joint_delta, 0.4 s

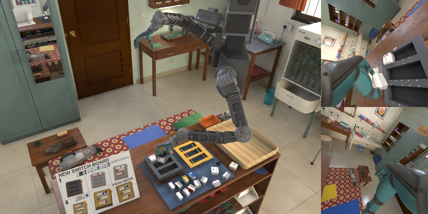R joints 123 8 -90 68 -93 88 -120, 586 39 688, 0 0 -100, 100 0 0, 96, tips 15 -12 123, 21 106 124, 4 106 125, -13 107 122. L joints -34 38 17 115 18 -43 -13, 397 510 144, 14 49 -86, -96 28 0, 26, tips 15 -18 124, 15 -73 125, 7 -45 63, -10 -43 56. Torso joints 540. Base. Camera 225 1666 1380, 12 -81 -58, -99 -15 0

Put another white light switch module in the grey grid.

L486537388481389715373485t501481496i502519496m500500500r500500500 B500500500
